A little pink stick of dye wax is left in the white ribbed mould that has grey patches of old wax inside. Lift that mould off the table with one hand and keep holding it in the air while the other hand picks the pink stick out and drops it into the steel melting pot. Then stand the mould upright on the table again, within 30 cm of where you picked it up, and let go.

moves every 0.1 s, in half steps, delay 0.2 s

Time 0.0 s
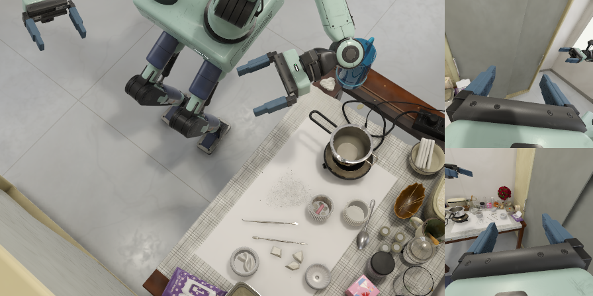C568 R398764422548515414419472449094e401714527 L506758383406514468467495594094e532713461

hold
R508504497 L505504497502498499500
R519512489502498499500 L512512492504496495500
R538522481503496498500 L525524483509490489500
R556532472506494498500 L538538474513484484500
R576544466508492497500 L551552465519480478500
R593554456509492496500 L561562461521476474500
R606562450509490496500 L567566457524474472500
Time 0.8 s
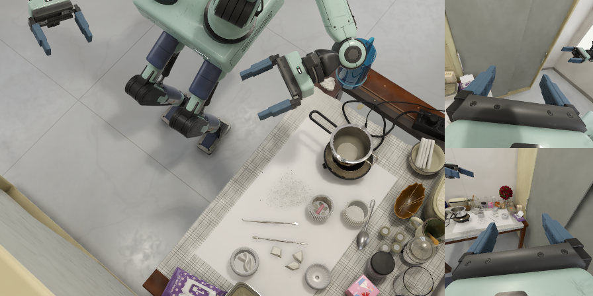C568 R402767420550516415419473448094e400715525 L509761381409519464462493592094e531713459

R611564447511490498500 L569568456526472470500
R614566447511488498500 L572568456526472470500
R614566447512488497500 L572570456525472469500
R616566446512488497500 L573568458525472469500
R616566446512490497500 L573568458525472469500
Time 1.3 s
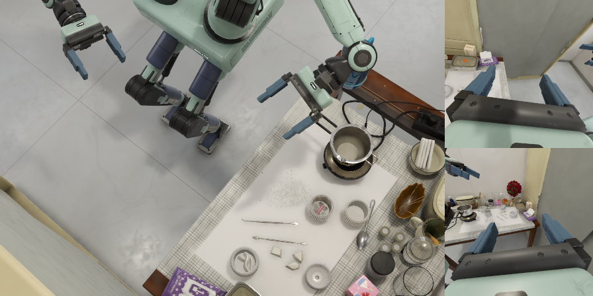C568 R423779410556520420422478441094e397716512 L522774372422542454445487582094e526713450

R614566447511490495500 L574568460526472470500
R614566447511490495500 L574568460526472470500
R614566447509490496500 L574568460526472470500
R614566447511490498500 L574568460525472469500
R614566447511488498500 L575566461525472469500
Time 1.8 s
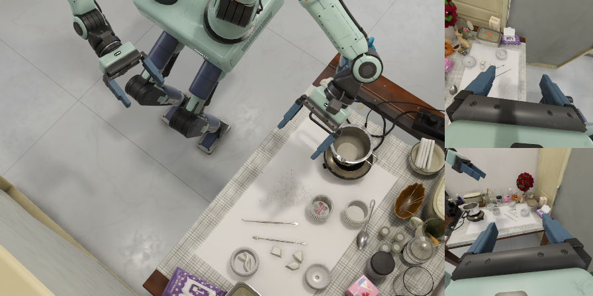C568 R446792399563525426427486433094e397722491 L537787364443566451427487567094e522715438

R613566445512488497500 L574566462525472469500
R614564447511488495500 L570562465523474470500
R614564447511490495500 L567558467521476474500
R605560451509492496500 L556548472519480478500
R592554457508492497500 L544536480515484483500
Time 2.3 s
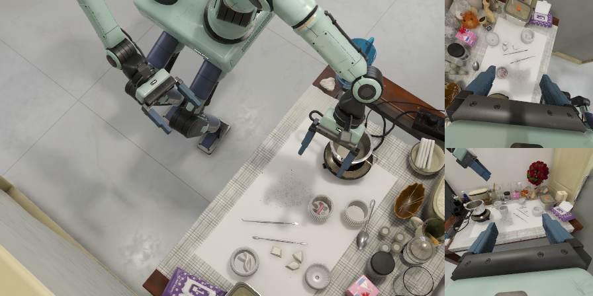C568 R470806388569529434433493427094e404733470 L552801356468584456414494550094e517721424

R573542465506494498500 L527524487509490489500
R557532474506494498500
R538520481 L503504498501498497500
hold
hold
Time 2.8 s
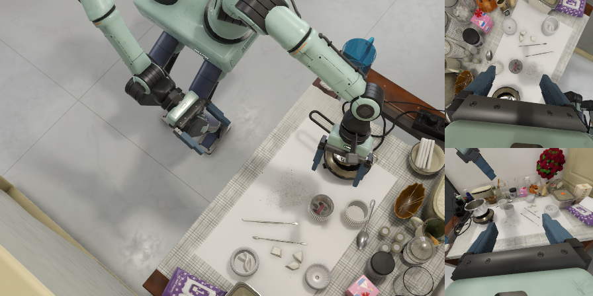C568 R488816379573531439437499423094e413744456 L561808352483591462409500540094e515727415

hold
L500500500
hold
R500502500 L500502500
R500510500e504508499 L500510500e502510499
R500524500e500522500 L500524500e504522502
R500542500e496542498 L500540500e506538506
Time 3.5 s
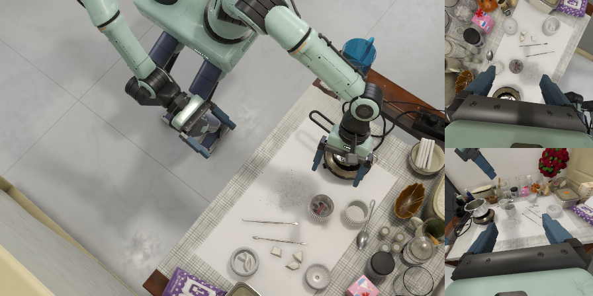C568 R491818378574531440437500422094e415746454 L560808352483591461408500540094e514727416

R500558500e492558496 L500556500e507550503
R500568500e491566494 L500566500e504558499
R499568498e493568493 L499568498e503560498
R499562498e492564496 L499562498e502560499
R499556498e493560497 L500556500e500558500
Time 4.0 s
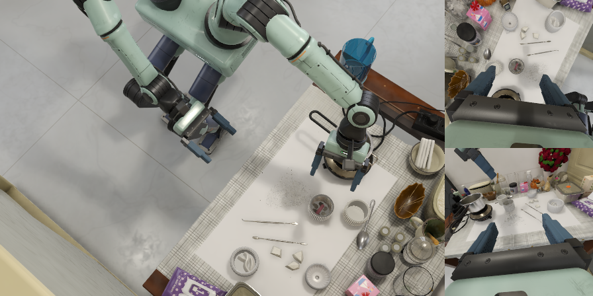C568 R491828378574531440437500422094e414754453 L560818352483591461408500540094e515734416

R500552500e493556497 L500552500e497558499
R500554500e493556497 L500554500e496558498
R500554500e495554496 L500554500e498558497
R500552500e495552496 L500552500e498556497
R500550500e497550495 L500552500e498554497
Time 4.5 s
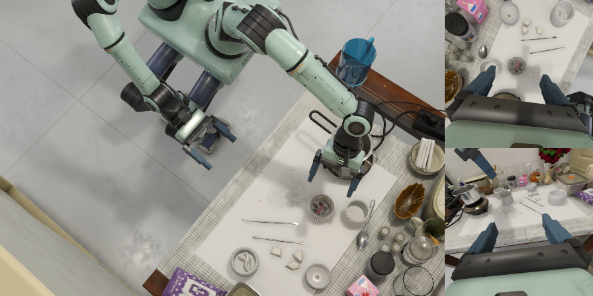C568 R490839378574531440437500422094e413766453 L560830352483591461408500540094e515746415

R500548500e497546495 L501548502e499550498
R501542502e496540498 L500542500e500546500
R501528502 L501528502e501530502
hold
hold
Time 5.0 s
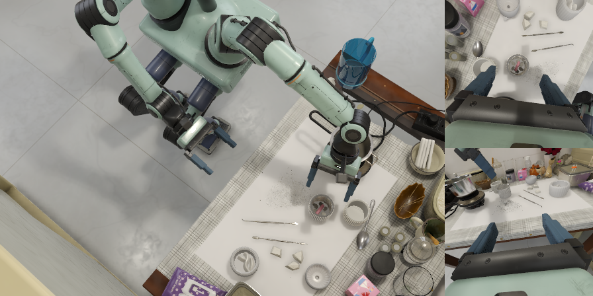C568 R490849378574531440437500422094e412777452 L560840352483591461408500540094e515757415

hold
hold
L499512498500500500497
L499524496500500500489
L498542489
L495556486500500500497
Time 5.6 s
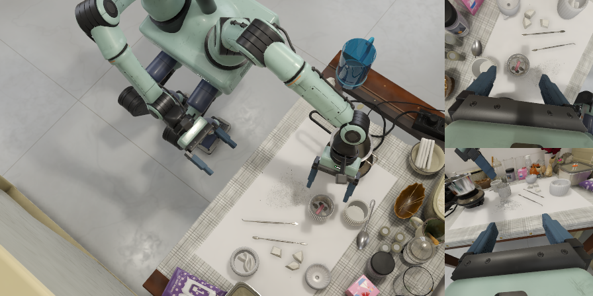C568 R491850378574531440437500422094e412778452 L560842352483591461408500540083e515759415

L493564483
L494566480
L493562478
L492556477
L491548480
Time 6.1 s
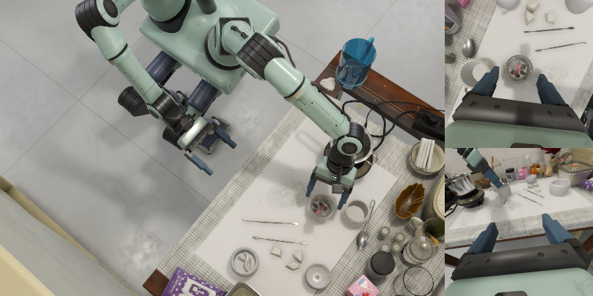C568 R491850378574531440437500422094e412778452 L559853349483591461408500540080e515763409

L493536486
L496522491
hold
L499504498
L500500500500500500490
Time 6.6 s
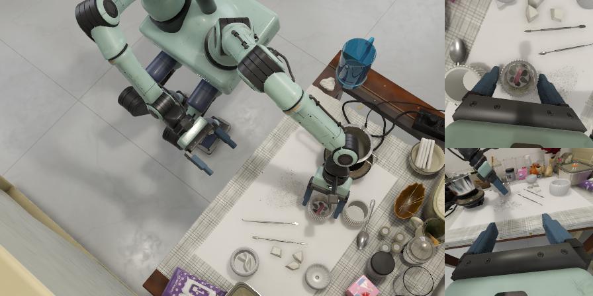C568 R491850378574531440437500422094e412778452 L558861345483591461409500540080e515769404

hold
L500500500
hold
L500500500500500500486
hold
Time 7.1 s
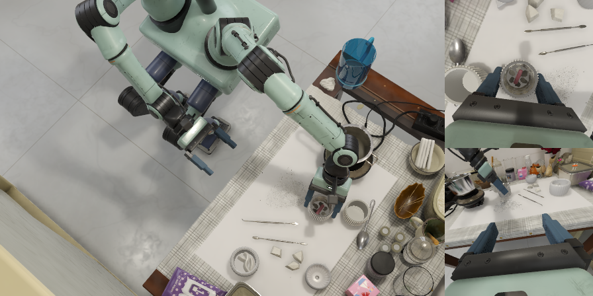C568 R491850378574531440437500422094e412778452 L558861345483591461409500540070e515769404

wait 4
L500488500
L497474499
L488454503
L472442509
L443450519
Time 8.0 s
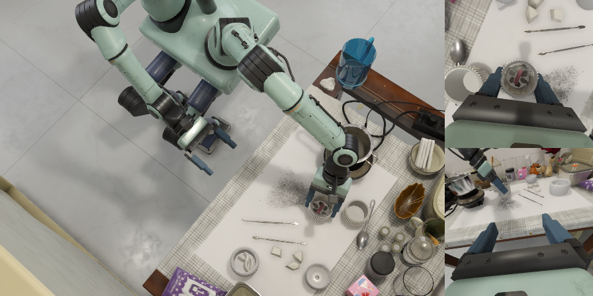C568 R491850378574531440437500422094e412778452 L558860345483591461408500540065e515768404

L412466531
L389484539500502500500
L378494544
L375498544
L373500545501502502500
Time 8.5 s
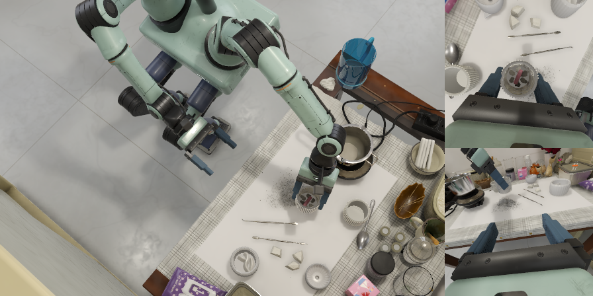C568 R491850378574531440437500422094e412778452 L546852349483591461408501540065e512757417

L373500545
L377500542
L390510538500502500500
L409520530
L440536521
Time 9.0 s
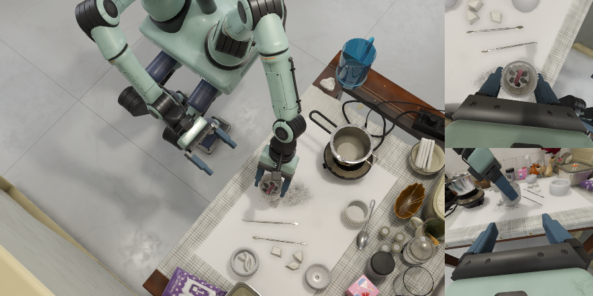C568 R491850378574531440437500422094e412778452 L520852358483591462409500541065e515748434

L466542511
L486544505
L497540502
L500526500
L501514502
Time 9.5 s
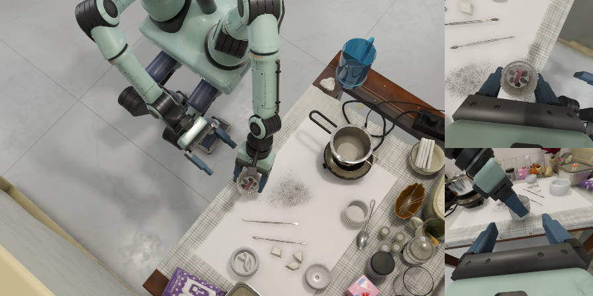C568 R491850378574531440437500422094e412778452 L508858363482591462409500542065e514748434

hold
L500502500500500500515
L500500500
hold
hold
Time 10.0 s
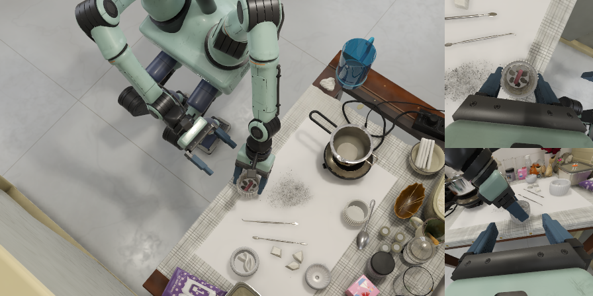C568 R491850378574531440437500422094e412778452 L508861363483591462409500542070e514749431

hold
hold
L503488505
L505472511
L510446522
L513430530503504498500
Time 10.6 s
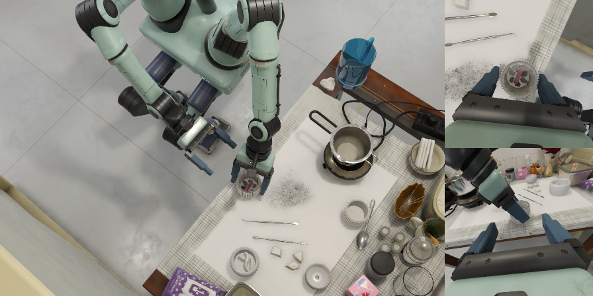C568 R491850378574531440437500422094e412778452 L508861363482591462409500542080e514749431

R507502496 L517428529514510493500
R514506488500500500495 L517438525526516485500
R526514478 L518450519534522479500
R536520471500500500495 L517458518538524477500
R542524466 L517460515538524477500
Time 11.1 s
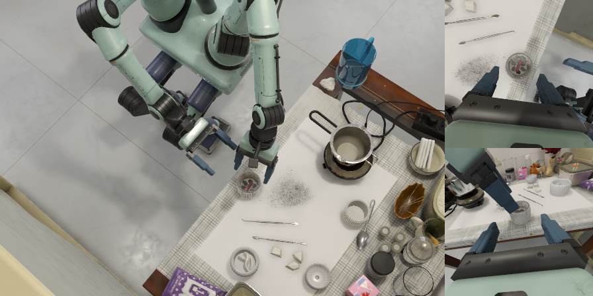C568 R492851377574531440437500422089e412779451 L511848368484594470412500547080e513745443

R544522465 L516462513536522478500
R538518470 L514468510530518480500
R528514477 L511476509523514484500
R517510486 L506486506
L504492502507504496500
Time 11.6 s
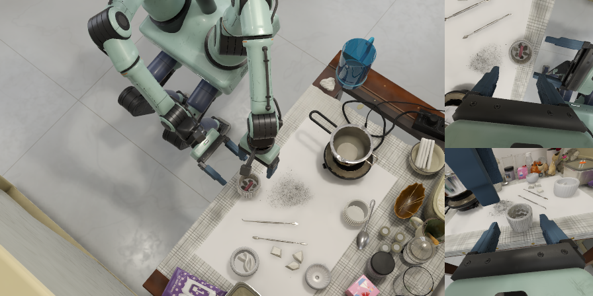C568 R500855371574531441437500422084e418785446 L514840371497600495420500560080e510745440

hold
L500500500
hold
hold
R506502494 L500500500500500500460
R514506488 L500500500500500500460
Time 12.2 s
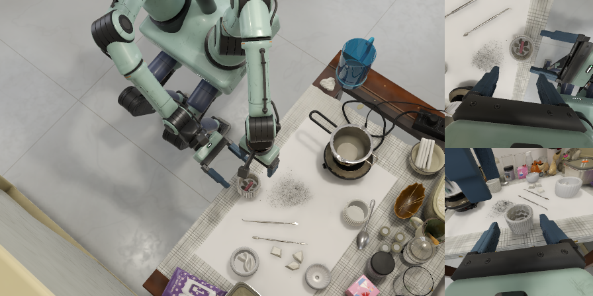C568 R501856369574531440437500422084e420787445 L515839371500600500422500562080e510746438

R524510479 L500500500500500500460
R531512474 L500500500500500500465
R536514471
R536514471
R534514475
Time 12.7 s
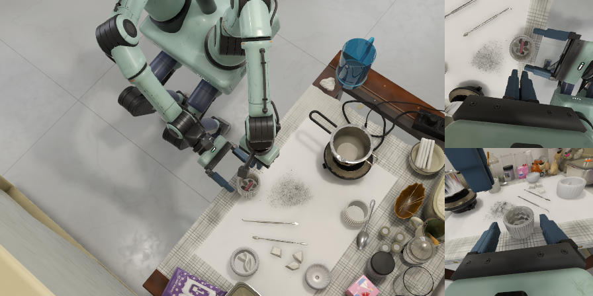C568 R505857366574531440437500422084e423790443 L515839371500600500422500562008e510746438

R525510480
R515508487
hold
hold
hold
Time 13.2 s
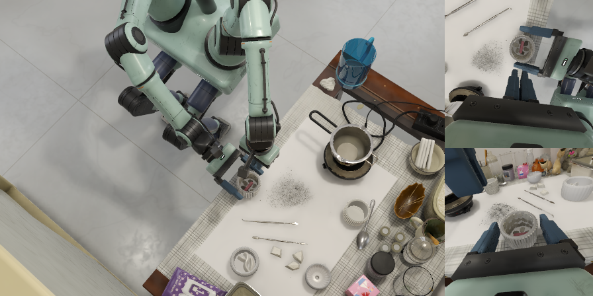C568 R511860362574531441437500422084e428795441 L515839372500600500422500563008e510746438

R500500500500500500475
hold
hold
hold
hold
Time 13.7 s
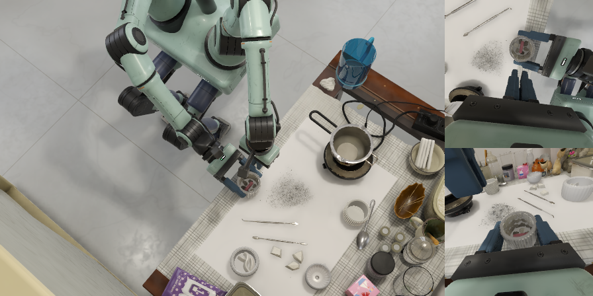C568 R511860362574531440437500422062e428796441 L515839372500600500422500562008e510746438

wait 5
R500490500
R500476500
R500456500
R500444500
R500444500
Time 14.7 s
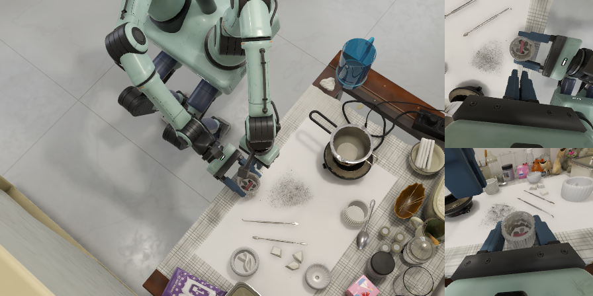C568 R511859362574531440437500422060e428795441 L515839371500600500422500562008e510746438

R500454500
R500470500
hold
hold
hold
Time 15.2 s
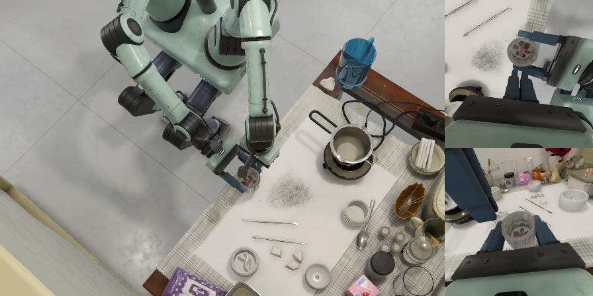C568 R511849362574531440437500422060e426789443 L515839372500600500422500562008e510746438

hold
L492506491
L481510479501500502500
L468518464
L463526455
L467536462
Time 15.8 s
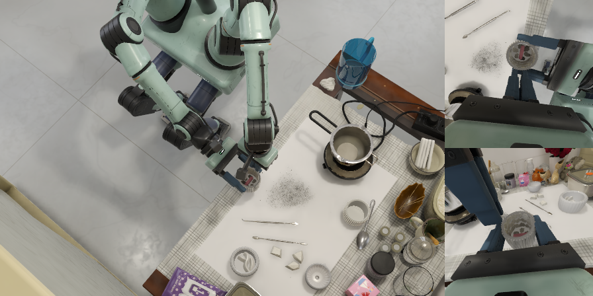C568 R511849362574531440437500422060e426789443 L513840370500600500422500562008e510746437

L478546474
L489548488500500500500
L498548497
L500540500
L501534502
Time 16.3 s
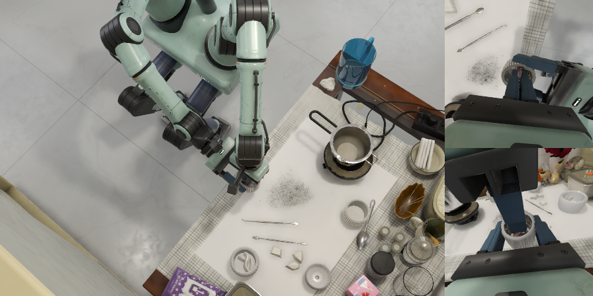C568 R511849362574531441437500422060e426789443 L508847364499600501422499562008e509750428

hold
L500510500500500500504
hold
L500502500
L500506500
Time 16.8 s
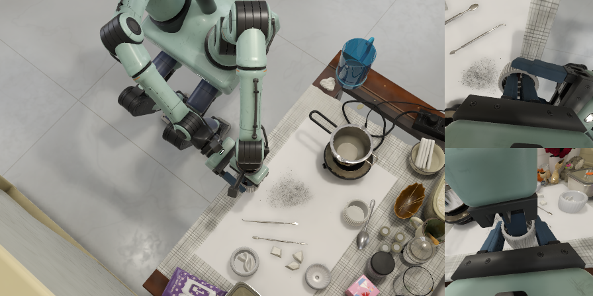C568 R511849361574531441437500422060e426789443 L508853364499600501422499562012e509751425

L500510500
L500512500
L500512500
L500510500
hold
L500502500
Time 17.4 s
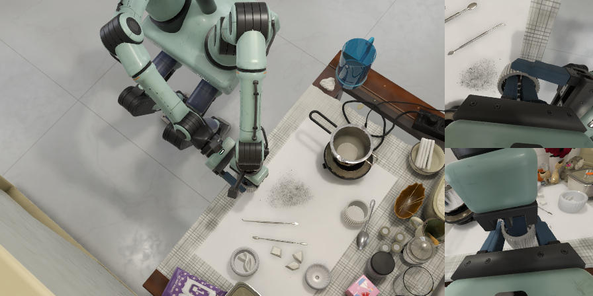C568 R511849361574531441437500422060e426789443 L508854364499600501422499562012e509752424

hold
L500500500500500500496
hold
hold
hold
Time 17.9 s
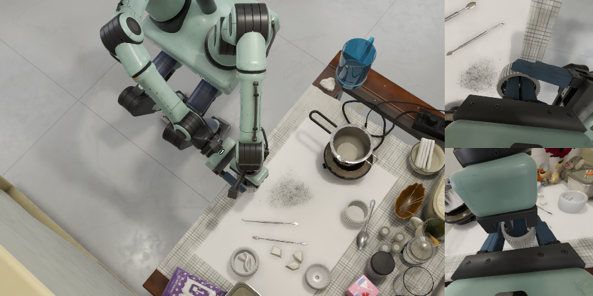C568 R511849362574531441437500422060e426789443 L508855364499600501422499562009e509752424

L500500500500500500497
L500500500500500500506
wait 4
L500486500
L500472500
L500450500
L500434500
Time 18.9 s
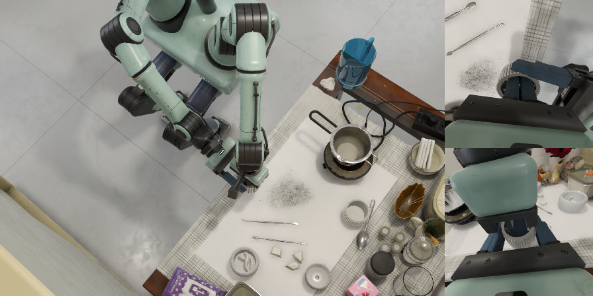C568 R511849361574531441437500422060e426789443 L508855364499600501422499562009e509752424

L508424502498500501500
L522422504496498501500
R500500500500500500497 L555430514489494502500
R501500502500500500505 L585440522485490503500
L609448530481488503500
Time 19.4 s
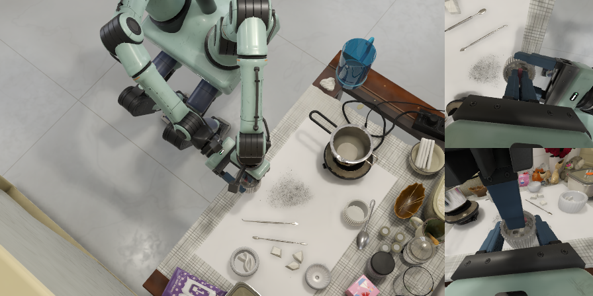C568 R511849361574531441437500422063e426789443 L509842364499600500422499562009e509749430

L621450532479488505500
R500500500 L623454532478486503500
L627458535478486503500
L629468534478486503500
L632478534478488503500
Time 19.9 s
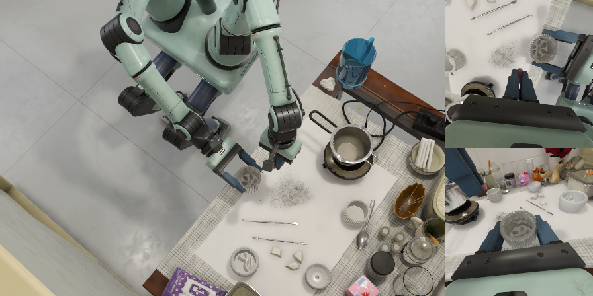C568 R511849362574531441437500422064e426789443 L529831369497599487417505556009e511744443

R500500500500500500504 L633490536481488503500
L633498536481488503500
L634504537481488503500
L630508535479488502500
L622508534482488502500
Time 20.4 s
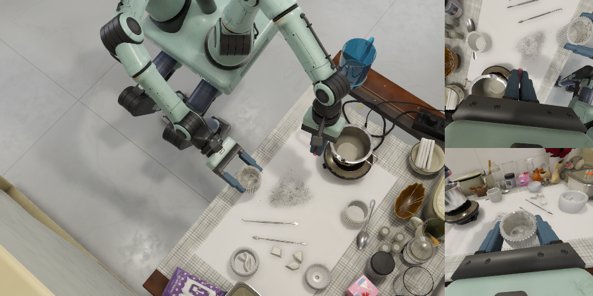C568 R511849362574531441437500422065e426789443 L556827376496596472412510547009e514744447

L605508530484490501500e515528429
L582506524488492501500e504532417
L560502517e494536412
L536500510494498499500
L517498503
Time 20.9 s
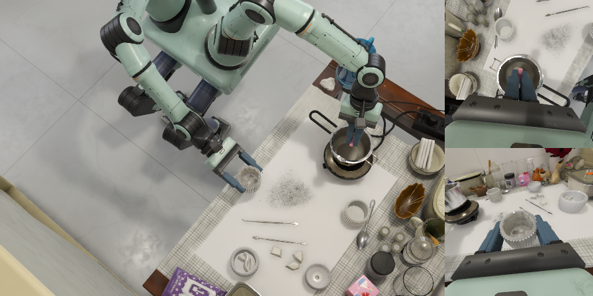C568 R511849362574531441437500422065e426789443 L579828383496592460409513539009e517748435

hold
hold
hold
L496514501
L490530500
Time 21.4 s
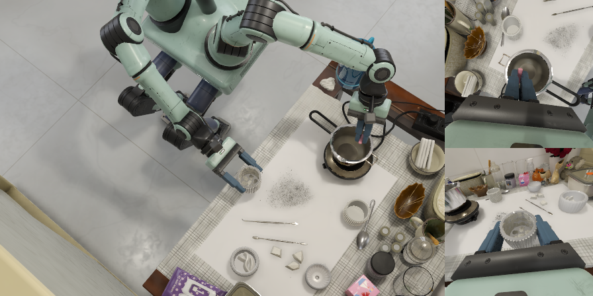C568 R511849362574531441437500422065e426789443 L583828384497591458408514538009e516752426

L481550501
L477564501
L478562503
L481554503
hold
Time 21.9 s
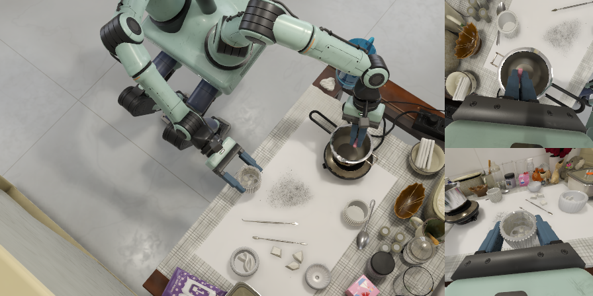C568 R511849362574531441437500422065e426789443 L581836384497591458408514538009e516752425

L494516502500498500517
hold
hold
hold
hold
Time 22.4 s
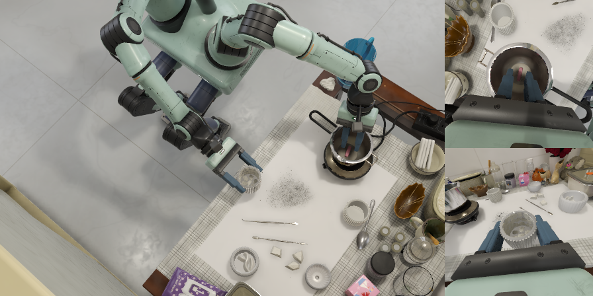C568 R511849362574531441437500422065e426789443 L579841384497591458408514537026e516754423

hold
R500508500 L499488498
R500518500 L499474498
R500534500 L499448498
R499544498 L500426500
R499546498 L496404505
R500542500 L491392508
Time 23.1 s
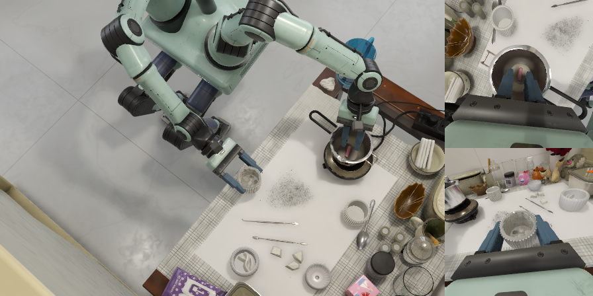C568 R511851362574531441438500422065e426790443 L578838384497591458408514537026e517751429

R500532500 L482394517
R500524500 L477404520
R499514498 L476426518
L480448516
R500504500 L487470509
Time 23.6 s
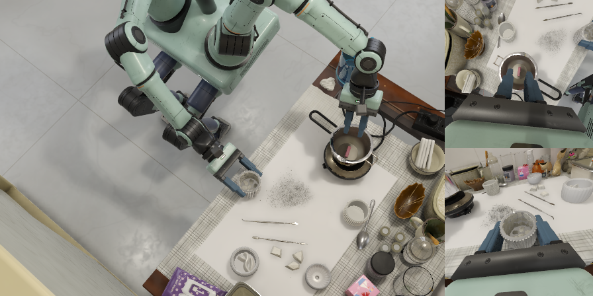C568 R511859362574531441438500422065e428795441 L576818386497591458408514537026e517744449

R500504500500500500519
hold
hold
hold
hold
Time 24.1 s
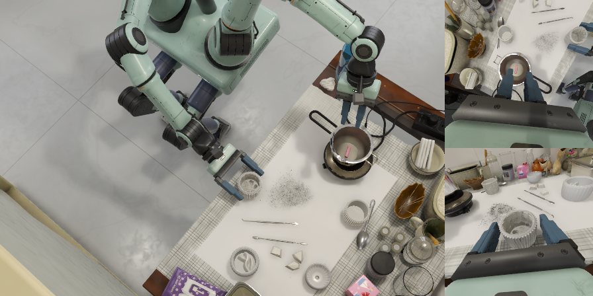C568 R511860361574531441437500422084e428796441 L574811388497591458408514537026e515743454

hold
R490496509
R476490518
R454480536
R437474550
R427468559
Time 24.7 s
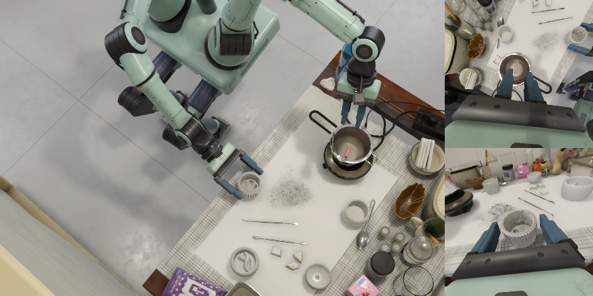C568 R510859363574531441437500422084e427794441 L574811388497591458408514537026e515743454

R423468562
R434472552
R450480541
R472488523
hold
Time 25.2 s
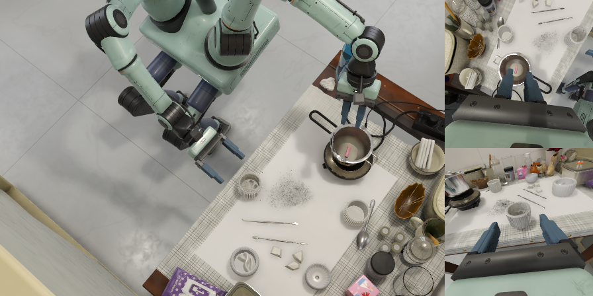C568 R496854373574531440437500422084e416783448 L574811388497591458408514537026e515743454

hold
R500500500
hold
hold
hold
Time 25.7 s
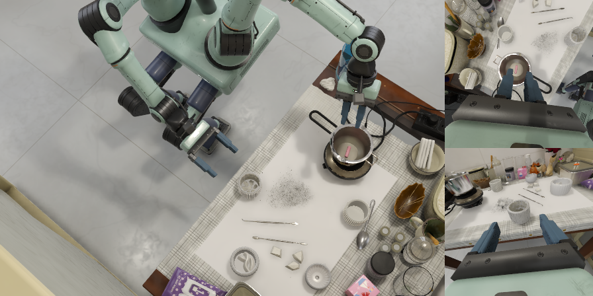C568 R492852376574531441437500422084e413780450 L574811388497591458408514537026e515743454

hold
hold
hold
hold
hold
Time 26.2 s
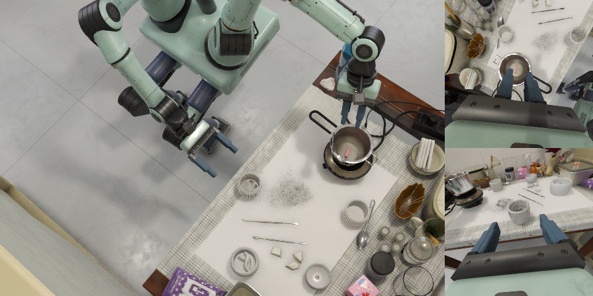C568 R492852376574531441437500422084e413781450 L574811388497591458408514537026e515743454

done
